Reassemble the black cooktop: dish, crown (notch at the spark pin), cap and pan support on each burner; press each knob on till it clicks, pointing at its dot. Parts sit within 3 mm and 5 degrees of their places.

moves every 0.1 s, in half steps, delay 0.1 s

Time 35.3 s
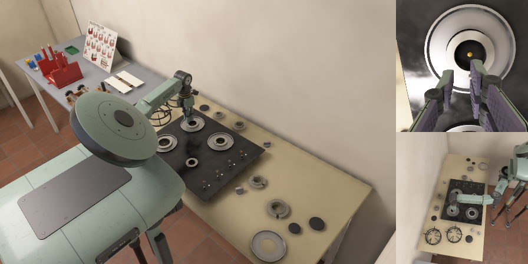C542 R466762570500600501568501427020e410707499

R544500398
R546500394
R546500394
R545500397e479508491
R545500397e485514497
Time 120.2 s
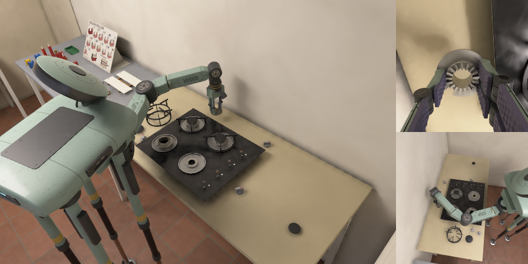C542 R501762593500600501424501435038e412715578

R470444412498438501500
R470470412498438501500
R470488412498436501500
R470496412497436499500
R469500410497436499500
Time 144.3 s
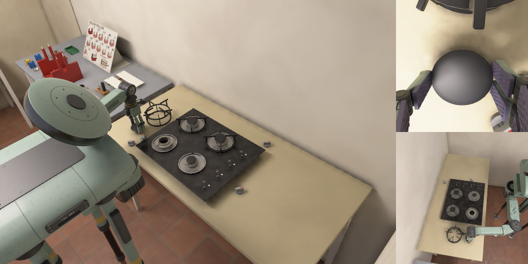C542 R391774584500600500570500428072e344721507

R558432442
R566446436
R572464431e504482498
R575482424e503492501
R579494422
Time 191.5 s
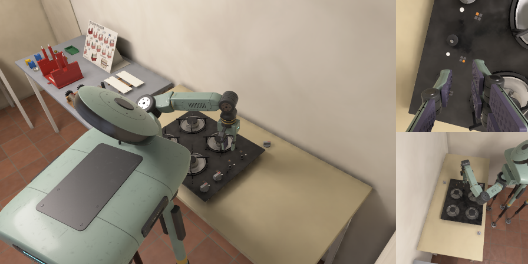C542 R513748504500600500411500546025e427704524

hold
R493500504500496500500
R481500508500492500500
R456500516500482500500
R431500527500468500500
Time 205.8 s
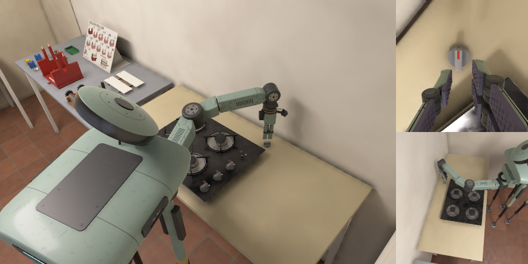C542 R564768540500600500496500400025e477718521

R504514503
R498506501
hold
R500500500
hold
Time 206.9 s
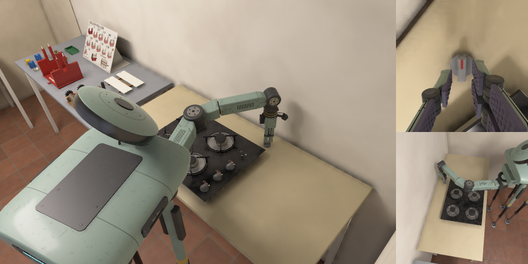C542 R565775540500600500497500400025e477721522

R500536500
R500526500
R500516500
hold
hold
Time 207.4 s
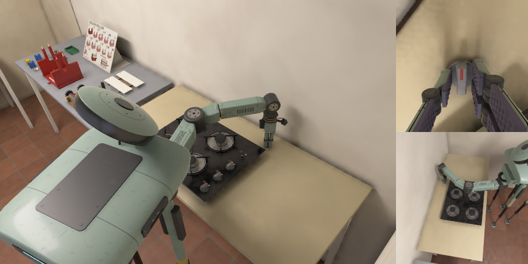C542 R565781540500600500497500400025e477724522

hold
R500500500500500500475
hold
hold
hold
hold
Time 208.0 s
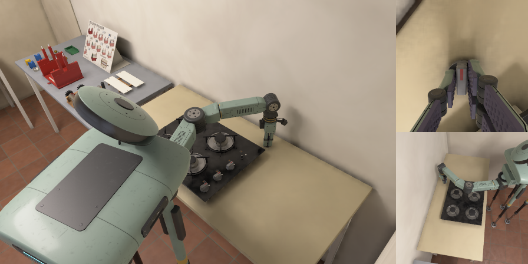C542 R565781540500600500497500400012e477724522

hold
hold
hold
R500494500
R498484501
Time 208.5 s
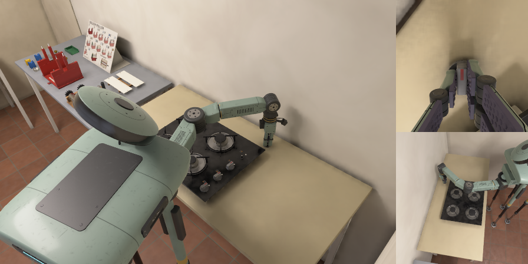C542 R565781540500600500497500400011e477724522

R489462492502494499500
R476436481500484500500
R457422462500472500500
R436422443500460500500e433460515
R423444432498450501500
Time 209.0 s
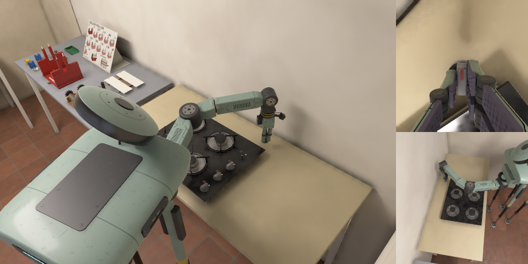C542 R558766534501600501513501401011e466715525

R416472427498444501500
R413492426498444501500
R413500426496446502500
R427506434496454502500
R448514453496466502500
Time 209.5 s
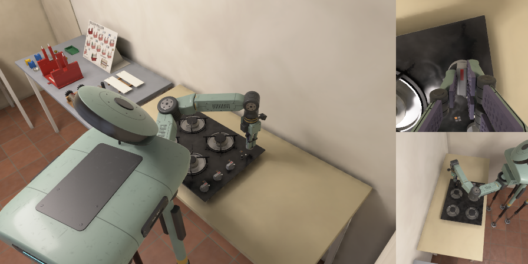C542 R535760514501600501559500419011e444709527

R470516473498478501500
R486512487498490501500
hold
R500502500
hold
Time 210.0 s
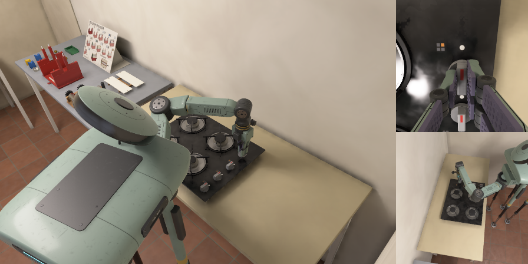C542 R529763509500600500569500428011e441709527

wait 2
R500502500
R500504500
R498508501
R498510501
R500510500
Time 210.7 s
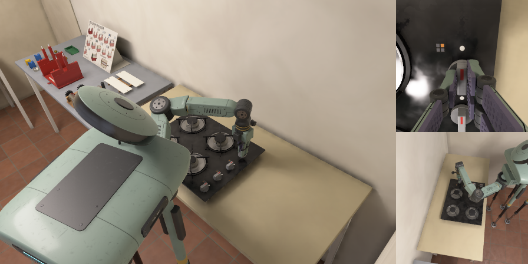C542 R529764509500600500569500428011e441709527

R500510500
R500512500
R500512500
R500510500
R500510500
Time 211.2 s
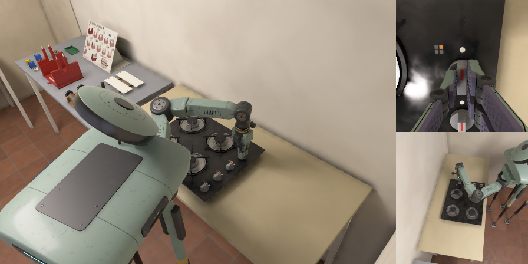C542 R529767509500600500569500428011e441711528

R500510500
R500510500
R500514500
R500518500
R500522500
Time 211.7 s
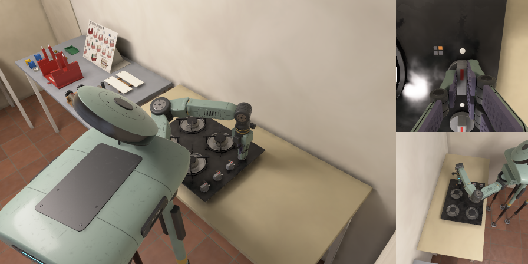C542 R529768509500600500569500428011e441711528

R498526501
R498530501
R500502500
hold
R500502500
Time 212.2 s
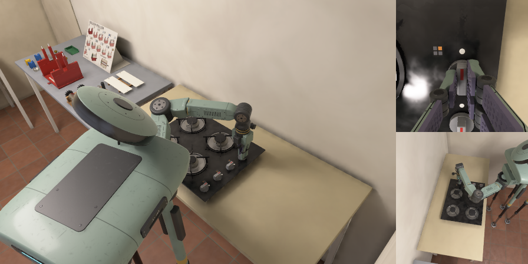C542 R529768509500600500569500428011e441711528

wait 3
R500500500
R500498500
hold
hold
R500498500500500500540
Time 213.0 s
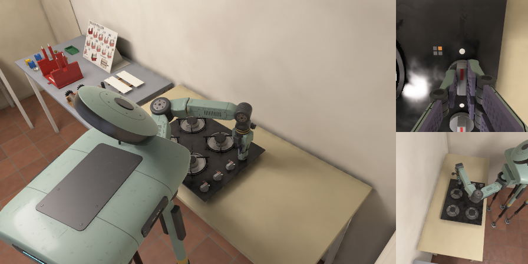C542 R529768509500600500569500428011e441711528

R500498500500500500540
R500498500500500500540
R500500500500500500540
hold
hold
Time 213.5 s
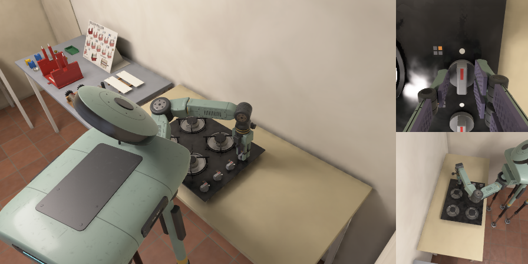C542 R529768509500600500569500428040e441711528

hold
hold
hold
hold
R497496499
R496488497
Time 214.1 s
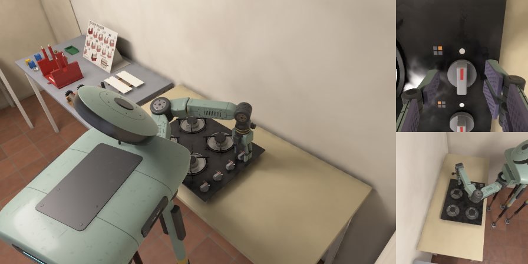C542 R529768509500600500569500428055e441711528

R490468494
R484442486
R474422477
R468416474
R466414475
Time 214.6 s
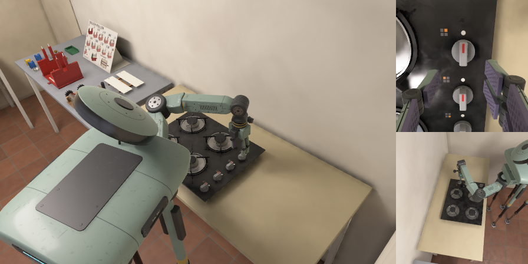C542 R523751505500600500569500428055e436703525

R465414473
R465424473
R468444474
R474470477
R481496485e489504501
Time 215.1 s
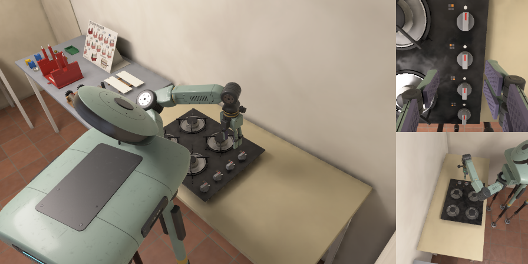C542 R515734498500600500569500428055e430694521

R489508492
R496508497
R500506500
hold
hold
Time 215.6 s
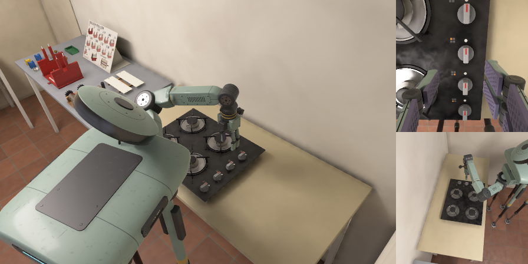C542 R513736497500600500569500428055e429696522

hold
hold
hold
hold
hold
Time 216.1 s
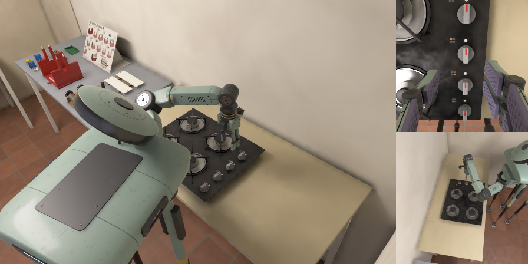C542 R513736497500600500569500428055e429696522

hold
hold
hold
hold
hold
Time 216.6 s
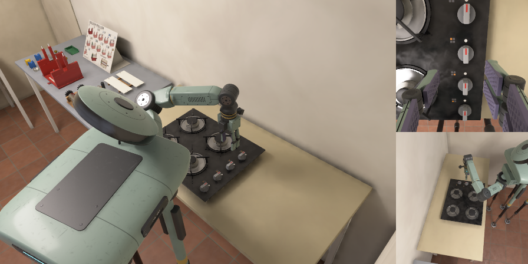C542 R513736497500600500569500428055e429696522

done
